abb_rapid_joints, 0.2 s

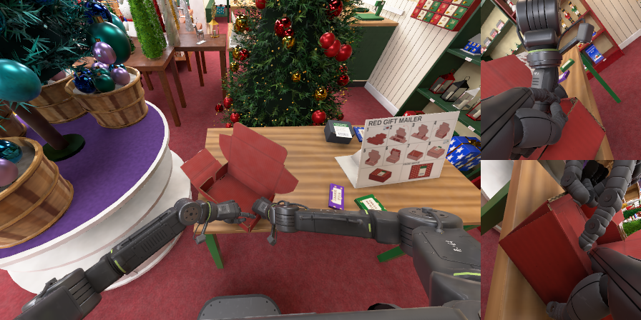R joints 45 43 -92 108 7 -47 38, 432 -102 19, 23 -20 -95, 64 77 0, 8, tips 12 29 104, 18 50 105, 4 50 104, -11 48 102, -23 50 92. L joints 17 31 -51 102 70 -42 -46, 391 -9 61, 7 -34 -94, -21 92 -34, 0, tips 27 -65 79, 25 -97 100, 5 -34 54, -8 -32 49, -19 -32 46. Torso joints 801. Base. Head -3 49. Camera 128 -3 689, 66 -3 -75, -5 -100 0
T_ROB_R: MoveAbsJ [44.7,43.3,-92.5,108.0,7.1,-47.1,38.4], vmax, fine, tool0;
T_ROB_R: g_MoveTo 8.4;
T_ROB_R: Set_thumb [12.2,29.0,103.8];
T_ROB_R: Set_index [17.9,50.2,104.6];
T_ROB_R: Set_middle [3.8,49.9,103.9];
T_ROB_R: Set_ring [-10.9,48.4,101.7];
T_ROB_R: Set_little [-23.4,49.5,91.7];
T_ROB_L: MoveAbsJ [17.2,31.1,-50.6,101.9,70.0,-41.6,-45.9], vmax, fine, tool0;
T_ROB_L: g_MoveTo 0.0;
T_ROB_L: Set_thumb [27.0,-65.4,79.2];
T_ROB_L: Set_index [24.9,-96.9,99.9];
T_ROB_L: Set_middle [5.0,-33.8,54.2];
T_ROB_L: Set_ring [-8.2,-31.9,49.4];
T_ROB_L: Set_little [-18.6,-31.7,46.0];
Set_torso [800.9];
Set_base [0.0,0.0,0.0];
Set_head [-2.8,48.7];

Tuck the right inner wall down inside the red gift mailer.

T_ROB_R: MoveAbsJ [44.8,43.2,-92.5,107.7,7.4,-46.9,38.3], vmax, fine, tool0;
T_ROB_R: g_MoveTo 0.0;
T_ROB_R: Set_thumb [14.0,35.1,102.6];
T_ROB_R: Set_index [17.8,48.3,103.8];
T_ROB_R: Set_middle [4.0,48.8,103.3];
T_ROB_R: Set_ring [-10.8,47.3,101.3];
T_ROB_R: Set_little [-23.4,49.3,91.7];
T_ROB_L: MoveAbsJ [17.8,30.3,-51.6,100.9,66.6,-43.1,-43.7], vmax, fine, tool0;
T_ROB_L: Set_thumb [26.9,-65.3,79.3];
T_ROB_L: Set_index [22.0,-67.0,105.9];
T_ROB_L: Set_middle [5.0,-33.8,54.4];
T_ROB_L: Set_ring [-8.2,-32.1,49.7];
T_ROB_L: Set_little [-18.5,-31.7,45.9];
Set_torso [800.1];
